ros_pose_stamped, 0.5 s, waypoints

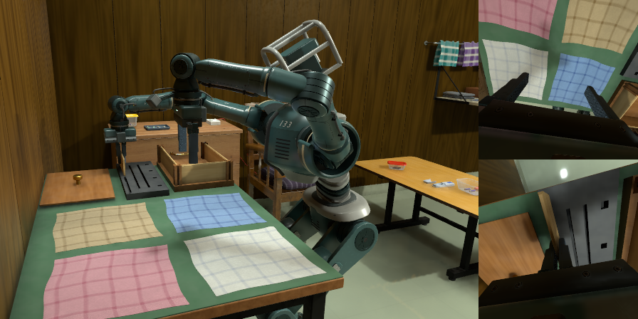R 615 -306 60, 0 -1 -100, -100 -4 0, 5. L 483 251 216, 0 0 -100, 0 -100 0, 110. Base. Camera 684 1186 458, -33 -91 -26, -94 33 2
right_pose: {position: {x: 0.6154, y: -0.3064, z: 0.0598}, orientation: {x: 0.720, y: -0.694, z: 0.002, w: 0.004}}
right_gripper: {position: 0.0052}
left_pose: {position: {x: 0.4830, y: 0.2508, z: 0.2162}, orientation: {x: 1.000, y: 0.001, z: 0.000, w: 0.000}}
left_gripper: {position: 0.1100}
base: {forward: 0.0000, left: 0.0000, turn_left: 0.000}

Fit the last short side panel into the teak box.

right_pose: {position: {x: 0.6084, y: -0.3074, z: 0.1106}, orientation: {x: 0.723, y: -0.691, z: -0.002, w: 0.002}}
right_gripper: {position: 0.0002}
left_pose: {position: {x: 0.4831, y: 0.2508, z: 0.2163}, orientation: {x: 1.000, y: 0.001, z: 0.000, w: 0.000}}
base: {forward: 0.0000, left: 0.0001, turn_left: 0.000}
